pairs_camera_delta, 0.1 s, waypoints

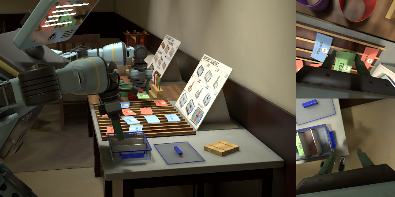R -98 115 1537, 20 94 26, 21 22 -95, 68. L -37 -29 2366, 1 97 25, 98 -6 21, 57. Base. Camera 625, 0 -97 -25

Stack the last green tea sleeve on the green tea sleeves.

R: position x=+0 y=+0 z=+0 | L: position x=-3 y=+10 z=-110 rotation rx=+1.8 ry=+16.4 rz=+2.7 grip=-1 | base forward=+0 left=+0 turn_left=+0.0
